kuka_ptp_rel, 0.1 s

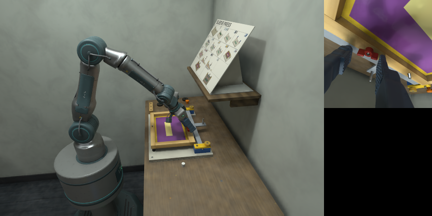R joints 2 13 120 33 22 -52, 576 33 889, 46 19 -87, -38 93 0, 52. Torso joints 23. Base. Camera 404 -854 1491, 4 88 -48, 100 -7 -6

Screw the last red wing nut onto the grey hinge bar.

PTP_REL {A1 -0.51, A2 -0.78, A3 0.35, A4 0.33, A5 0.40, A6 -0.64}
